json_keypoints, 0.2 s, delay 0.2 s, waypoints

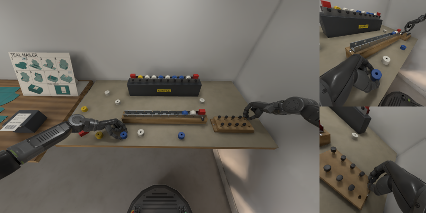R 494 -509 62, -1 5 -100, 99 15 0, 7, tips 15 35 124, 24 57 125, 6 58 125, -10 40 65, -21 39 59. L 408 205 16, -38 -64 -67, -86 51 0, 19, tips 15 -22 125, 15 -69 126, 7 -43 74, -10 -40 66, -22 -39 60. Base. Head 0 45. Camera 92 -1 583, 68 0 -73, 0 -100 0
{"right": {"points": [495.2, -515.7, 182.0, 480.1, -511.5, 62.2, 507.2, -507.3, 62.1], "thumb": [15.1, 34.8, 124.2], "index": [23.8, 56.8, 125.3], "middle": [5.9, 57.6, 125.2], "ring": [-9.8, 40.1, 65.5], "little": [-21.2, 39.4, 58.5]}, "left": {"points": [453.6, 281.7, 96.5, 391.5, 215.1, 16.0, 425.3, 195.0, 16.1], "thumb": [15.2, -21.9, 124.7], "index": [14.8, -69.4, 125.7], "middle": [6.7, -43.2, 74.1], "ring": [-9.9, -40.1, 65.8], "little": [-21.5, -38.9, 59.6]}, "base": [0.0, 0.0, 0.000], "head": [-0.001, 0.783]}

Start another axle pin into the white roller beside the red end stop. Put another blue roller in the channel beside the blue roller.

{"right": {"points": [493.8, -515.0, 194.2, 483.5, -511.1, 74.3, 503.3, -507.8, 74.4], "thumb": [17.1, 52.7, 117.7], "index": [21.6, 46.8, 121.3], "middle": [5.9, 49.6, 121.1], "ring": [-9.7, 40.0, 60.2], "little": [-20.1, 39.5, 54.9]}, "left": {"points": [454.5, 282.5, 104.6, 398.8, 211.6, 24.6, 418.7, 199.7, 24.6], "thumb": [16.2, -40.6, 119.7], "index": [17.9, -50.3, 119.8], "middle": [6.7, -43.2, 71.1], "ring": [-9.9, -40.1, 62.8], "little": [-20.5, -38.9, 57.6]}, "base": [-0.4, 0.5, 0.000], "head": [-0.004, 0.778]}
